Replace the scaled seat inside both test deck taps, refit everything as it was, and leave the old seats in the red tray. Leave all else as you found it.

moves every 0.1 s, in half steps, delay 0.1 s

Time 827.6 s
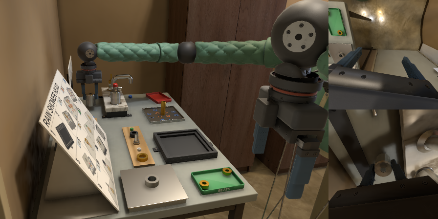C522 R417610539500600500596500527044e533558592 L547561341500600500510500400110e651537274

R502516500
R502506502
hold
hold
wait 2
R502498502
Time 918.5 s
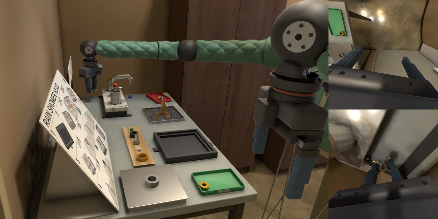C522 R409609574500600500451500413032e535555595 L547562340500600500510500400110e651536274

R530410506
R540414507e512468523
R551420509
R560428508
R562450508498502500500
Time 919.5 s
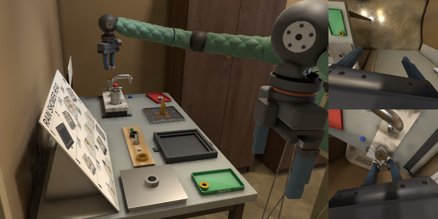C522 R433581577500600500450500413032e551546619 L547562341500600500510500400110e651536274

R510514501
R506512502e491500491
Re489498489
R502498500
hold
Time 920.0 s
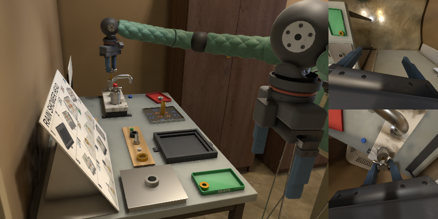C522 R434584577500600500450500413032e553547621 L547562341500600500510500400110e651536274

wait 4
R502496500
hold
hold
R502498500
hold
hold
R502502500
R502506500
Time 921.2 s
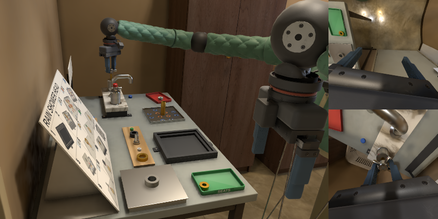C522 R434585577500600500450500413032e552547621 L547562341500600500510500400110e651536274

R502506502
R504508502
R504514502
R502522500
R502528500
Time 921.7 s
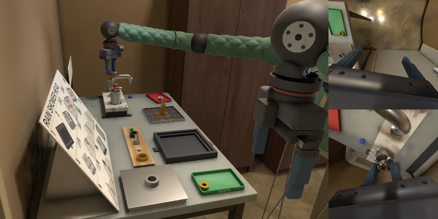C522 R434589577500600500450500413032e553549621 L547562341500600500510500400110e651536274

R502526500
R502518500
R502506500
hold
hold
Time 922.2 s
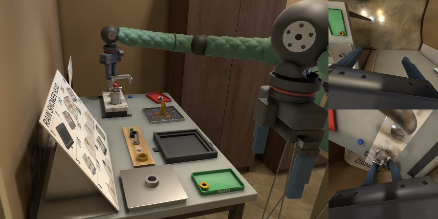C522 R434593577500600500450499413032e553551621 L547562341500600500510500400110e651536274

hold
R502502502500500500514
hold
hold
R504498500
R504490500
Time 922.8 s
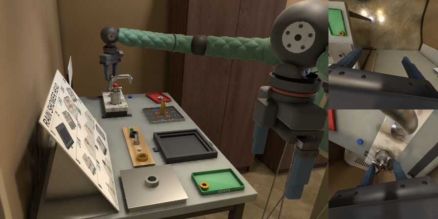C522 R434594577500600500450500413046e553552621 L547562341500600500510500400110e651536274

R504480500
R502472500
R502466502
R506464502500490500494
R514464505500474500500e494486496
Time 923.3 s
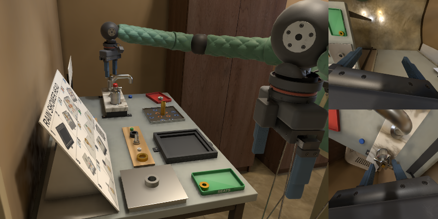C522 R434588577500600500451500413046e553550621 L547562341500600500510500400110e651536274

R527474510500462500500e507486509
R543482515500460500500
R559498522500460500500
R570516527500458500500
R570536527500458500500
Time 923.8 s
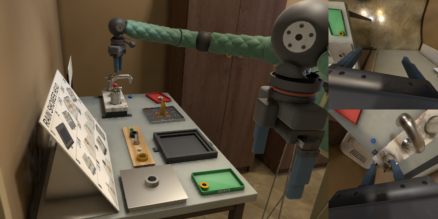C522 R445585581500600500485500401040e560547628 L547562341500600500510500400110e651536274

R561556522500460500500
R545572515500460498500
R529582510500458498500e515524509
R516580505498468500500e506520502
R506572502
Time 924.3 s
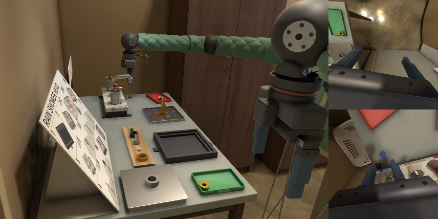C522 R457603585500600500524500403040e572553638 L547562341500600500510500400110e651536274

R504560500500498500500
R502540498
R502520500
R502504500500500500500
R502496500
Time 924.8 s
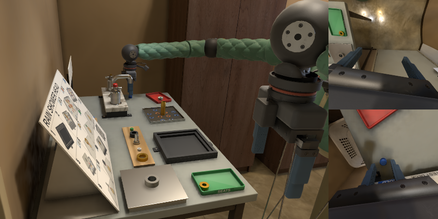C522 R458616586500600500526500404040e573557638 L547562341500600500510500400110e650536274

hold
hold
R502504500
R502512498
R502518498
R500518500
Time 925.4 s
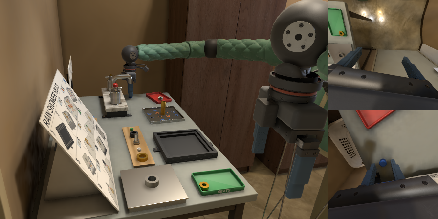C522 R458618585500600500527500404040e573557638 L547562341500600500510500400110e650536274

R502512500
R502506500
hold
hold
R502496500500500500460
hold
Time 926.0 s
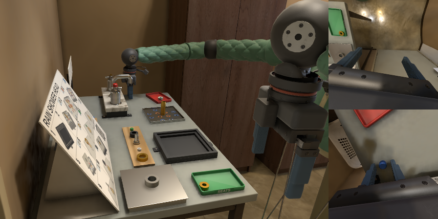C522 R457621585500600500527500404040e573559638 L547562341500600500510500400110e650536274

hold
hold
hold
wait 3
R502484500
R502468500
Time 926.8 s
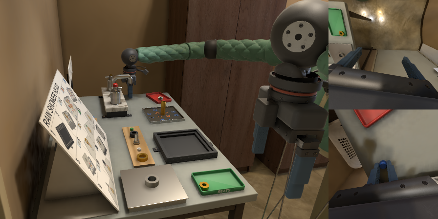C522 R457621585500600500527500404020e573559638 L547562341500600500510500400110e650536274

R502448500
R502426500
R494408498e479472489
R484396495e469464482
R469394488
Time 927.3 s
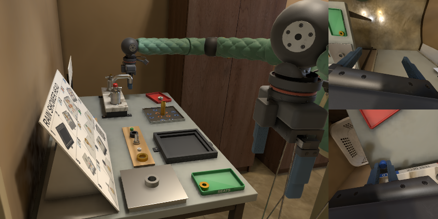C522 R457605585500600500527500404020e572554638 L547561341500600500510500400110e651536274

R453400483
R439424478
R429442475
R437470478
R451486483
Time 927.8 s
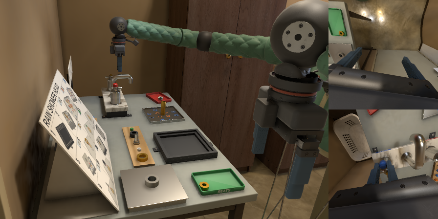C522 R443582580501600500527499404020e559547627 L547562341500600500510500400110e650536274

R471502490
R482510495
R492516499
R500516500e489506487
R502510502e491502489
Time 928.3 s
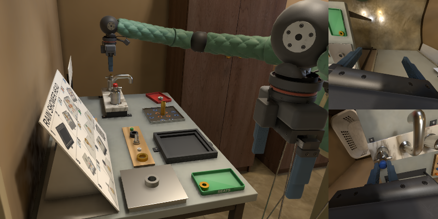C522 R434583577500600500527500404020e552547620 L547562341500600500510500400110e651536274

hold
hold
hold
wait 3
R504496502
hold
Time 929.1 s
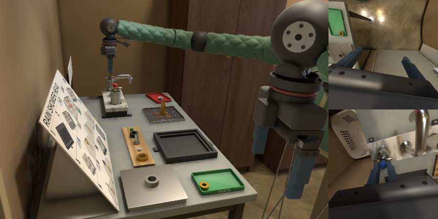C522 R434585577500600500527500404020e552547620 L547562341500600500510500400110e651536274

hold
hold
R502502500
R500504500
R500506500
R502508502
